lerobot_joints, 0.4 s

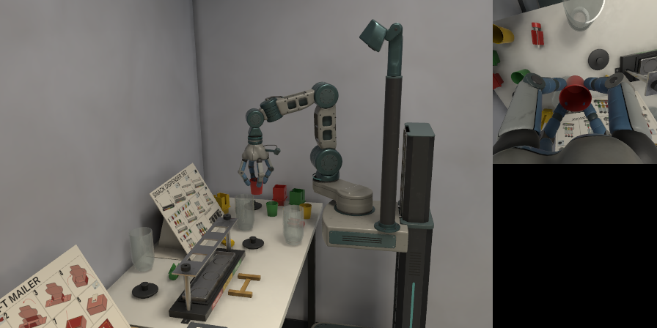R joints 42 -62 -6 119 0 67 -12, 456 -12 241, 1 0 -100, 85 53 1, 48, tips 0 -34 157, 35 0 157, 0 33 158, -31 0 157. Torso joints 583. Base. Camera -6 1796 851, 26 -93 -28, -97 -26 -4
{"j1.pos": 42.1, "j2.pos": -62.2, "j3.pos": -5.8, "j4.pos": 118.5, "j5.pos": 0.2, "j6.pos": 66.7, "j7.pos": -12.4, "grip.pos": 30, "thumb_x.pos": 0.0, "thumb_y.pos": -33.9, "thumb_z.pos": 157.2, "index_x.pos": 34.9, "index_y.pos": 0.0, "index_z.pos": 157.4, "middle_x.pos": 0.0, "middle_y.pos": 32.7, "middle_z.pos": 157.7, "ring_x.pos": -31.3, "ring_y.pos": 0.0, "ring_z.pos": 156.9, "t1.pos": 583.4, "forward.pos": 0.0, "left.pos": 0.0, "turn_left.pos": 0.0}

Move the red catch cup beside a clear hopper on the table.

{"j1.pos": 47.5, "j2.pos": -65.9, "j3.pos": -9.3, "j4.pos": 123.8, "j5.pos": -0.3, "j6.pos": 65.5, "j7.pos": -12.5, "grip.pos": 20, "thumb_x.pos": 0.0, "thumb_y.pos": -20.7, "thumb_z.pos": 152.6, "index_x.pos": 16.9, "index_y.pos": 3.0, "index_z.pos": 151.4, "middle_x.pos": -3.0, "middle_y.pos": 11.7, "middle_z.pos": 148.7, "ring_x.pos": -15.4, "ring_y.pos": 3.0, "ring_z.pos": 151.0, "t1.pos": 583.2, "forward.pos": 0.0, "left.pos": 0.0, "turn_left.pos": 0.0}
